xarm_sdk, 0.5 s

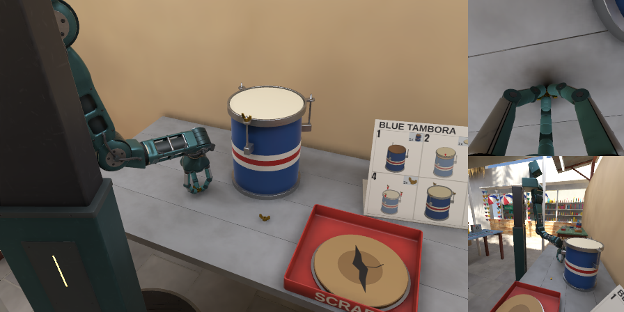R 329 -220 16, 0 0 -100, -90 -44 0, 8, tips 0 -9 152, 10 6 152, -14 8 152. Base. Camera -701 -432 831, 83 6 -55, 5 -100 -4
arm.set_servo_cartesian([328.8, -219.6, 15.7, -179.9, 0.1, -63.6])
arm.set_gripper_position(47)
arm.move_thumb(0.0, -9.4, 151.9)
arm.move_index(10.5, 6.0, 151.9)
arm.move_middle(-13.7, 7.9, 152.3)
base.move(0.0, 0.0, 0.0)

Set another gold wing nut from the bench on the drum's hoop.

arm.set_servo_cartesian([350.1, -225.2, 91.5, -180.2, -0.7, -61.7])
arm.set_gripper_position(0)
arm.move_thumb(0.0, -2.3, 148.4)
arm.move_index(0.3, 1.5, 146.2)
arm.move_middle(-1.3, 0.8, 145.8)
base.move(0.1, 0.0, 0.0)
